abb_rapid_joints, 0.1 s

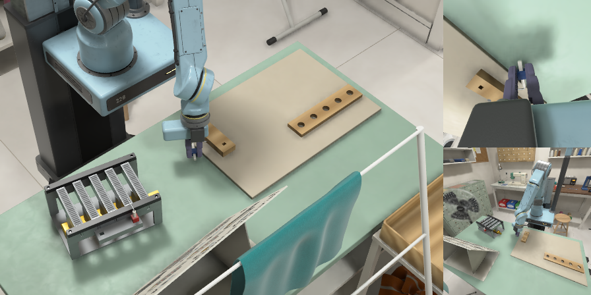R joints -13 32 -24 121 19 23 -2, 521 -60 27, 18 -10 -98, -54 -84 -1, 13. Torso joints 518. Camera 1408 -803 1369, -48 45 -75, 66 75 3
MoveAbsJ [-13.1,32.4,-23.9,120.7,18.9,22.6,-1.9], vmax, fine, tool0;
g_MoveTo 12.6;
Set_torso [517.8];

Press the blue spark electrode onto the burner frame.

MoveAbsJ [-12.5,30.5,-24.3,117.4,12.6,32.2,-6.5], vmax, fine, tool0;
g_MoveTo 0.0;
